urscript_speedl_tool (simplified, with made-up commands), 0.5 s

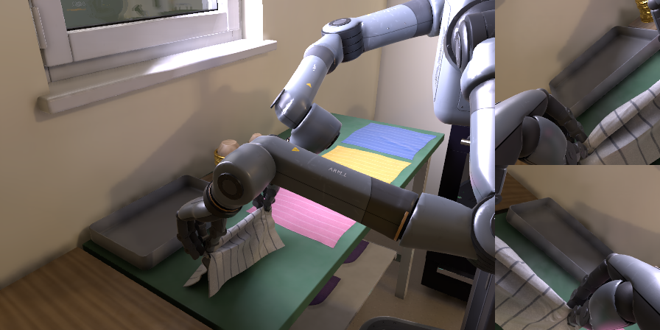R 26 467 774, -2 100 1, -83 -2 56, 0, tips 16 44 124, 24 56 125, 6 56 126, -13 47 121. L -87 464 624, -2 100 2, 77 3 -64, 0, tips 17 -45 122, 24 -58 124, 6 -54 125, -13 -50 121. Base. Camera 1344, -1 43 90, 100 3 0

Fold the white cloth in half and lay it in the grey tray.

right: speedl(in_tool([-0.025, 0.068, -0.145, -0.33, 0.00, 0.00]), a=5)
right: rq_move(255)
right: set_thumb([0.000, 0.000, 0.000])
right: set_index([0.000, 0.000, 0.000])
right: set_middle([0.000, 0.000, 0.000])
right: set_ring([0.000, 0.000, 0.000])
left: speedl(in_tool([0.011, -0.073, -0.141, 0.32, 0.00, 0.02]), a=5)
left: rq_move(255)
left: set_thumb([0.000, 0.000, 0.000])
left: set_index([0.000, 0.000, 0.000])
left: set_middle([0.000, 0.000, 0.000])
left: set_ring([0.000, 0.000, 0.000])
set_base([0.000, 0.000, 0.000])
